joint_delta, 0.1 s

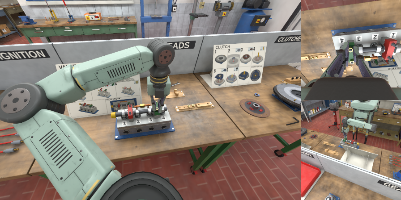R joints -48 105 69 123 66 99 -72, 579 -105 158, 0 0 -100, 12 99 0, 11. Torso joints 610. Base. Head -10 44. Camera 237 -14 543, 71 -12 -69, -17 -98 0

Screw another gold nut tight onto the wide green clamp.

R503493498498504506804489 B500500500 E501500
